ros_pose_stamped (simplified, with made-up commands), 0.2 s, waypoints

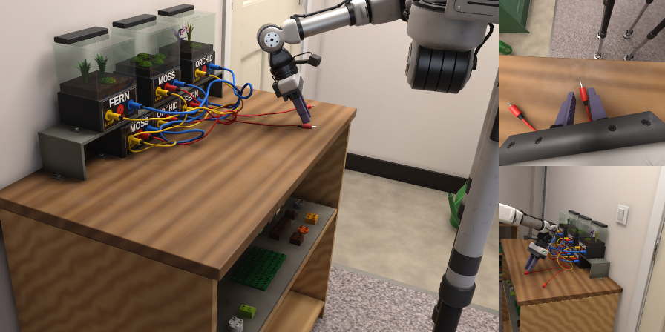R 557 -233 34, -45 -14 -88, -29 96 0, 25. Camera 166 1032 525, 35 -83 -44, -91 -42 5
pose: {position: {x: 0.5567, y: -0.2334, z: 0.0340}, orientation: {x: 0.141, y: -0.960, z: 0.036, w: 0.241}}
gripper: {position: 0.0246}

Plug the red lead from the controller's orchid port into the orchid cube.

pose: {position: {x: 0.5564, y: -0.2317, z: 0.0304}, orientation: {x: 0.149, y: -0.956, z: 0.041, w: 0.248}}
